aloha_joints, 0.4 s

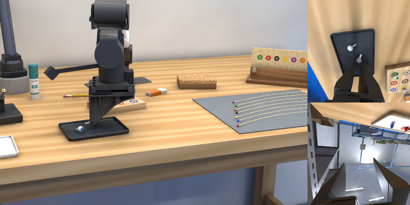R joints 0 -49 169 -20 86 -19, 356 -301 122, 98 8 -18, -13 94 -31, 75. L joints 27 29 90 62 90 94, 389 85 26, -1 1 -100, -92 38 2, 13. Camera 1416 -319 421, -84 46 -31, 47 88 2
[0.469, 0.507, 1.565, 1.088, 1.576, 1.647, 0.17, 0.002, -0.851, 2.951, -0.345, 1.495, -0.335, 1.00]

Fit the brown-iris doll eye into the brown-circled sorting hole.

[0.469, 0.499, 1.579, 1.083, 1.576, 1.695, 0.14, 0.002, -0.851, 2.951, -0.345, 1.495, -0.335, 1.00]
